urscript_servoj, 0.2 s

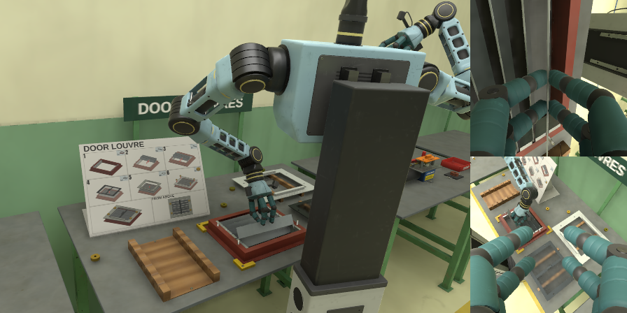R joints 7 72 44 115 132 -105 60, 326 -309 616, 20 73 -65, 96 -27 -1, 30, tips 19 -23 131, 19 23 131, -19 23 131, -19 -23 131. L joints 49 32 -103 92 89 -65 75, 216 81 71, -56 -17 -81, -76 -27 59, 0, tips 18 5 131, 19 -7 131, -19 -7 130, -19 5 131. Torso joints 895. Base. Camera -759 504 685, 90 -27 -35, -26 -96 9
servoj([0.1160, 1.2486, 0.7658, 2.0063, 2.3095, -1.8371, 1.0423]) # right
rq_move(187) # right
set_thumb([0.019, -0.023, 0.131]) # right
set_index([0.019, 0.023, 0.131]) # right
set_middle([-0.019, 0.023, 0.131]) # right
set_ring([-0.019, -0.023, 0.131]) # right
servoj([0.8608, 0.5614, -1.8054, 1.6007, 1.5606, -1.1405, 1.3131]) # left
rq_move(255) # left
set_thumb([0.018, 0.005, 0.131]) # left
set_index([0.019, -0.007, 0.131]) # left
set_middle([-0.019, -0.007, 0.130]) # left
set_ring([-0.019, 0.005, 0.131]) # left
set_torso([0.895])
set_base([0.000, 0.000, 0.0000])

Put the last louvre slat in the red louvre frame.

rq_move(186) # right
set_thumb([0.019, -0.023, 0.132]) # right
servoj([0.8565, 0.5399, -1.8126, 1.5826, 1.5514, -1.1448, 1.3213]) # left
set_thumb([0.018, -0.003, 0.128]) # left
set_index([0.019, 0.008, 0.124]) # left
set_middle([-0.019, 0.006, 0.124]) # left
set_ring([-0.019, -0.008, 0.124]) # left
set_base([0.000, 0.000, -0.0001])
